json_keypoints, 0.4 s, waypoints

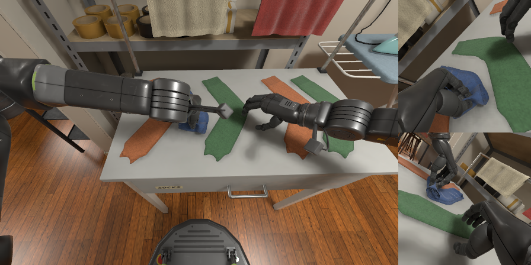R 474 -173 863, 29 35 -89, 58 68 45, 47, tips 15 16 125, 21 78 125, 4 78 125, -12 78 122, -28 80 110. L 466 16 859, 3 -1 -100, -98 18 -3, 2, tips 15 -36 125, 22 -52 126, 3 -53 125, -13 -48 122, -28 -49 109. Base. Head 0 46. Camera 153 -2 1253, 57 0 -82, 0 -100 0
{"right": {"points": [438.7, -214.6, 970.4, 454.3, -195.9, 848.2, 493.3, -150.1, 878.8], "thumb": [14.7, 15.8, 124.5], "index": [20.9, 78.1, 124.9], "middle": [3.6, 78.3, 125.3], "ring": [-12.3, 78.4, 121.5], "little": [-28.1, 80.1, 109.7]}, "left": {"points": [463.2, 16.9, 978.8, 455.7, 18.0, 858.6, 477.1, 14.1, 859.1], "thumb": [15.4, -35.6, 125.1], "index": [21.7, -52.2, 125.9], "middle": [3.5, -52.5, 125.4], "ring": [-12.7, -47.7, 121.9], "little": [-28.0, -49.3, 109.4]}, "base": [0.0, 0.0, 0.000], "head": [-0.001, 0.797]}

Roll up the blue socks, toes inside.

{"right": {"points": [438.8, -214.7, 970.1, 454.5, -196.0, 847.8, 493.4, -150.2, 878.4], "thumb": [14.6, 15.5, 124.3], "index": [20.8, 78.9, 125.4], "middle": [3.6, 78.4, 125.3], "ring": [-12.2, 77.9, 121.5], "little": [-28.0, 80.2, 109.7]}, "left": {"points": [485.7, 12.0, 984.7, 456.6, 15.9, 867.9, 476.1, 13.5, 864.7], "thumb": [20.2, -73.0, 106.3], "index": [19.2, -32.6, 116.9], "middle": [4.7, -41.8, 119.7], "ring": [-12.1, -47.3, 121.9], "little": [-27.8, -49.9, 109.3]}, "base": [0.2, 0.0, 0.000]}
